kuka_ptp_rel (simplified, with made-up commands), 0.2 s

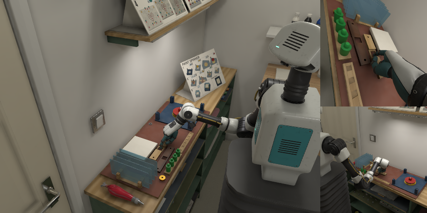R joints 5 26 100 45 -72 -31, 453 -304 23, 1 0 -100, 82 57 0, 0, tips 32 78 95, 29 111 121, 5 40 64, -10 37 59, -22 37 55. Torso joints 443. Base. Camera 192 762 970, 24 -81 -54, -96 -28 -1

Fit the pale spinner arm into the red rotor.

PTP_REL {A1 -0.23, A2 1.60, A3 -0.50, A4 1.63, A5 0.76, A6 -0.27}
